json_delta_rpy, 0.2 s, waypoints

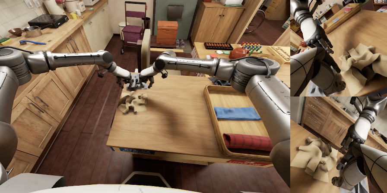R 665 37 87, 0 0 -100, 8 100 0, 12, tips 15 30 134, 16 70 135, 7 47 80, -11 43 71. L 660 168 77, 0 0 -100, -9 100 0, 15, tips 15 -28 134, 16 -72 135, 7 -47 80, -11 -43 71. Base. Camera 134 6 637, 63 4 -78, 7 -100 0

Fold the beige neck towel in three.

{"right": {"position": {"x": -2.1, "y": 4.8, "z": -6.9}, "rotation": {"roll": 0.5, "pitch": 0.1, "yaw": 2.1}, "thumb": {"thumb_x": 0.0, "thumb_y": 0.1, "thumb_z": -0.2}, "index": {"index_x": -0.3, "index_y": 0.4, "index_z": -0.4}, "middle": {"middle_x": 0.1, "middle_y": 0.0, "middle_z": -0.9}, "ring": {"ring_x": 0.4, "ring_y": 0.0, "ring_z": -0.4}}, "left": {"position": {"x": -0.3, "y": 0.6, "z": -6.5}, "rotation": {"roll": -0.6, "pitch": 0.1, "yaw": 0.0}, "thumb": {"thumb_x": 0.2, "thumb_y": 0.1, "thumb_z": -0.3}, "index": {"index_x": -0.2, "index_y": -0.4, "index_z": 0.0}, "middle": {"middle_x": -0.6, "middle_y": 0.0, "middle_z": 0.1}, "ring": {"ring_x": -0.3, "ring_y": -0.2, "ring_z": -0.5}}, "base": {"forward": 0.0, "left": -0.1, "turn_left": 0.0}}
